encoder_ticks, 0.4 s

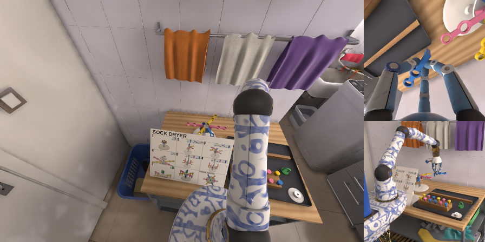R joints -9 43 -29 80 22 61 -48, 601 -90 186, 2 -2 -100, 91 42 1, 6, tips 0 -18 147, 6 4 146, -6 4 146. Torso joints 595. Base. Camera 18 164 798, 66 11 -74, 17 -99 0
1944,2541,1717,2961,2294,2739,1497,6,0,-18,147,6,4,146,-6,4,146,595,0,0,2048

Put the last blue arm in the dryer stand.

1886,2533,1847,2914,2190,2753,1116,0,0,0,138,-7,-9,136,9,-9,134,594,0,0,2048
